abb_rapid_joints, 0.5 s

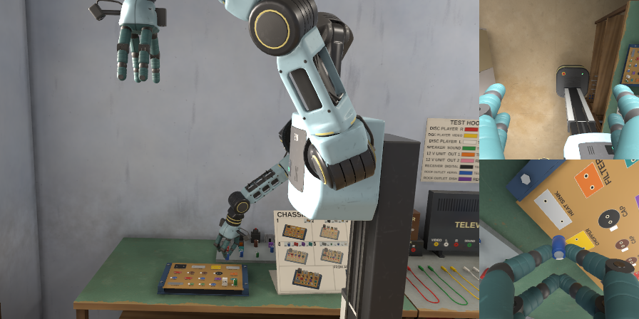R joints -51 63 10 105 38 -45 -29, 287 -506 88, 23 -19 -95, 61 79 -1, 9, tips 18 -13 130, 19 13 130, -19 5 128, -19 -5 127. L joints 155 14 -140 56 -28 111 -66, 460 181 730, 0 0 -100, 0 -100 0, 112, tips 19 66 131, 19 -66 131, -19 -66 131, -19 66 131. Torso joints 856. Base. Camera 296 959 702, -4 -99 -17, -100 3 3
T_ROB_R: MoveAbsJ [-51.0,63.5,9.7,104.6,38.1,-45.0,-29.0], vmax, fine, tool0;
T_ROB_R: g_MoveTo 9.1;
T_ROB_R: Set_thumb [17.8,-12.8,130.3];
T_ROB_R: Set_index [18.6,12.5,130.0];
T_ROB_R: Set_middle [-18.6,5.1,127.5];
T_ROB_R: Set_ring [-18.6,-5.0,127.3];
T_ROB_L: MoveAbsJ [155.5,13.9,-139.5,55.9,-27.8,110.6,-65.5], vmax, fine, tool0;
T_ROB_L: g_MoveTo 111.7;
T_ROB_L: Set_thumb [18.6,66.1,131.0];
T_ROB_L: Set_index [18.6,-66.1,131.0];
T_ROB_L: Set_middle [-18.6,-66.1,131.0];
T_ROB_L: Set_ring [-18.6,66.1,131.0];
Set_torso [855.5];
Set_base [0.0,0.0,0.0];

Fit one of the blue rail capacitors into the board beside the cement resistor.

T_ROB_R: MoveAbsJ [-34.9,65.1,-9.8,112.2,32.0,-47.5,-39.6], vmax, fine, tool0;
T_ROB_R: g_MoveTo 0.0;
T_ROB_R: Set_thumb [18.0,7.9,120.6];
T_ROB_R: Set_index [18.6,-19.7,110.1];
T_ROB_R: Set_middle [-18.6,-18.5,111.9];
T_ROB_R: Set_ring [-18.6,18.4,112.7];
Set_base [0.2,-0.2,0.0];
